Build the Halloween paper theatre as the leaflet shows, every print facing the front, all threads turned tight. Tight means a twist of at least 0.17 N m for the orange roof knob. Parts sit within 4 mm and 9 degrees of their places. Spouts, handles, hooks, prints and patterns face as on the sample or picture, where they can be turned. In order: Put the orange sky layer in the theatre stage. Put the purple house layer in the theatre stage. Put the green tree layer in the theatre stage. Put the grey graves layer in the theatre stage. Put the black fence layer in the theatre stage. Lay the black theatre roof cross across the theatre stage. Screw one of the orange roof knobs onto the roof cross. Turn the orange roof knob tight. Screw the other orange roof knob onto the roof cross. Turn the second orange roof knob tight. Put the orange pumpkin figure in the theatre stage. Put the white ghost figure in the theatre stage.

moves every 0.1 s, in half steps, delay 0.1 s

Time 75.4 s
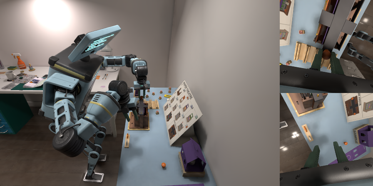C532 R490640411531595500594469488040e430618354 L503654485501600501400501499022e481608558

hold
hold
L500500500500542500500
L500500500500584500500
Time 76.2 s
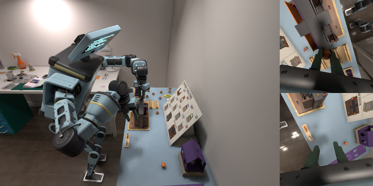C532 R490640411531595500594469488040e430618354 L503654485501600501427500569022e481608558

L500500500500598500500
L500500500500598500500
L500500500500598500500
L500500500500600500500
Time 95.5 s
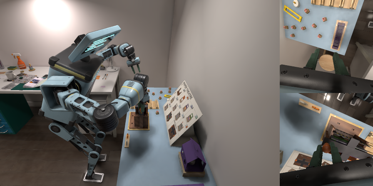C532 R501650446500600500444499583023e462609380 L495641570531595500405531507038e433607631

hold
R500500500500492500500
R499502498500482500500
R499504496500474500500
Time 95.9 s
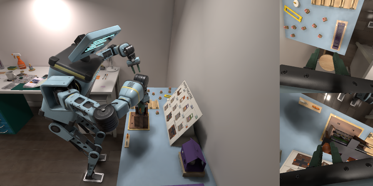C532 R501651446500600501440499580023e462610380 L495641570531595500405531507038e433607631

R499504498500470500500
R499504498500476500500
R499504498500482500500
R499506498500490500500
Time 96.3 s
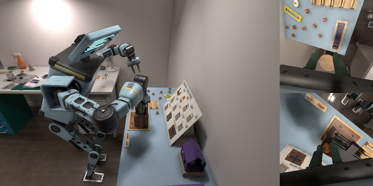C532 R501652445500600501426499567023e462611379 L495641570531595500405531507038e433607631

R500508500500504500500
R500506500500546500500
R500504500500586500500
R500502500500604500500e501496502
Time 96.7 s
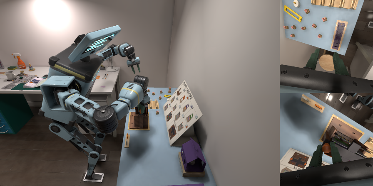C532 R501653445500600501442499581023e462611379 L495641570531595500405531507038e433607631

R500502500500608500500
R499502498500608500500
R499502498500608500500
R499502498500610500500e500496500
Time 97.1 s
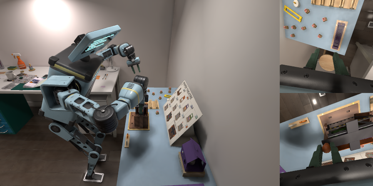C532 R501653445500600501519499598023e462611379 L495641570531595500405531507038e433606631

R499502498500610500500
R499502498500608500500
R499502496500606500500
R499502496500608500500e500496500
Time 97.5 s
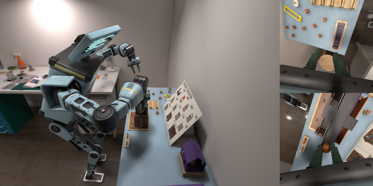C532 R501653446500600501585499552023e462611379 L495641570531595500405531507038e433606631

R499502496498608501500
R499502496498608501500
R497502497500608500500
R497502497500610500500e497496497
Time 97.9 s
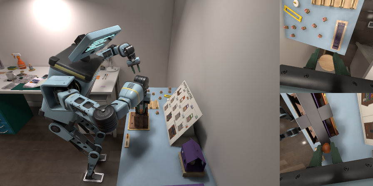C532 R501653446500600501596500474023e462610379 L495641570531595500405531507038e433607631

R497502497498610501500
R497504497499606503500
R497504497499606503500
R497504497499608503500e499496498
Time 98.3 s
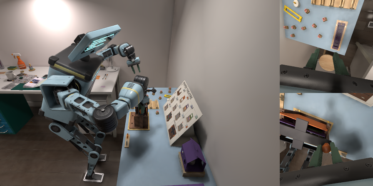C532 R501653445500600501546501411023e462610379 L495641570531595500405531507038e432606631

R497504497499608503500
R495504498500608500500
R495504498500608500500
R496504500501608502500
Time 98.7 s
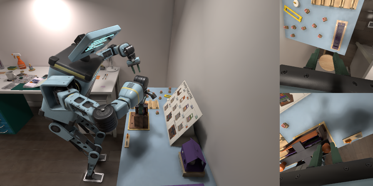C532 R501653445501600501466501406023e462609379 L495641570531595500405531507038e433606631

R497504499501608502500e500494500
R497504499501608502500
R496502500501608502500
R496502500501610502500
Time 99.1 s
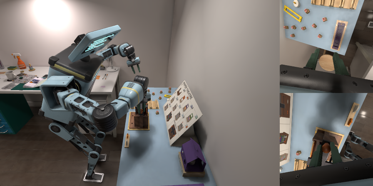C532 R501653445500600501408500461023e462609379 L495641570531595500405531507038e433606631

R496502501501602502500
R498502501501562502500
R498502501500520500500
hold
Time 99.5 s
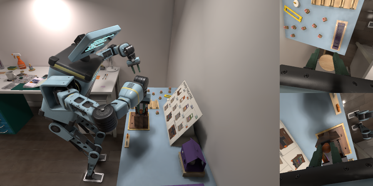C532 R501653445500600501402500518023e462609379 L495641570531595500405531507038e433606631

hold
R498502501500498500510
R498502501500498500508
hold
